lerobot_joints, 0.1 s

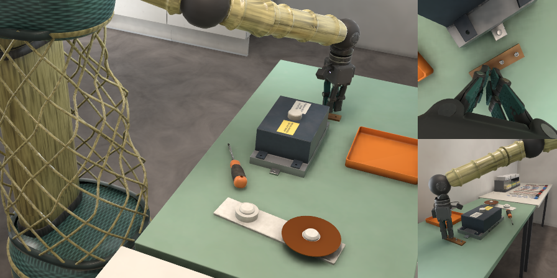R joints 79 0 74 56 -91 -71 14, 846 182 856, 0 0 -100, -69 72 0, 8. Torso joints 811. Camera 1088 -1363 1701, -32 78 -54, 92 40 3
{"j1.pos": 78.7, "j2.pos": -0.2, "j3.pos": 74.1, "j4.pos": 56.4, "j5.pos": -90.7, "j6.pos": -70.6, "j7.pos": 14.3, "grip.pos": 7, "t1.pos": 811.2}

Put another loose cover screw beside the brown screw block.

{"j1.pos": 78.5, "j2.pos": -0.5, "j3.pos": 73.7, "j4.pos": 56.1, "j5.pos": -91.0, "j6.pos": -70.3, "j7.pos": 14.0, "grip.pos": 0, "t1.pos": 811.2}
